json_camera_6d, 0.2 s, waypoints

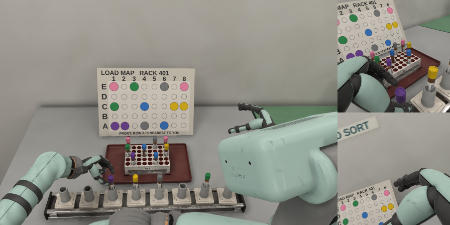R 189 16 784, -84 -2 55, 42 -67 61, 81, tips 13 -10 103, 18 89 104, 3 90 105. L -188 203 893, 57 71 42, -18 60 -78, 20, tips 13 -17 104, 13 -62 105, 6 -36 62. Camera 883, 5 -78 -62
{"right": {"position": [0.189, 0.016, 0.784], "rotation": [-0.356, -0.744, -0.566, 0.419, -0.668, 0.615], "gripper": 0.081, "thumb": [0.013, -0.010, 0.103], "index": [0.018, 0.089, 0.104], "middle": [0.003, 0.090, 0.105]}, "left": {"position": [-0.188, 0.203, 0.893], "rotation": [0.800, -0.371, -0.472, -0.179, 0.604, -0.777], "gripper": 0.020, "thumb": [0.013, -0.017, 0.104], "index": [0.013, -0.062, 0.105], "middle": [0.006, -0.036, 0.062]}}

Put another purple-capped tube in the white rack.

{"right": {"position": [0.189, 0.015, 0.784], "rotation": [-0.356, -0.744, -0.566, 0.419, -0.668, 0.615], "gripper": 0.081, "thumb": [0.013, -0.010, 0.103], "index": [0.018, 0.089, 0.104], "middle": [0.003, 0.090, 0.105]}, "left": {"position": [-0.187, 0.206, 0.896], "rotation": [0.800, -0.370, -0.472, -0.179, 0.604, -0.777], "gripper": 0.014, "thumb": [0.013, -0.022, 0.104], "index": [0.013, -0.058, 0.105], "middle": [0.006, -0.036, 0.062]}}
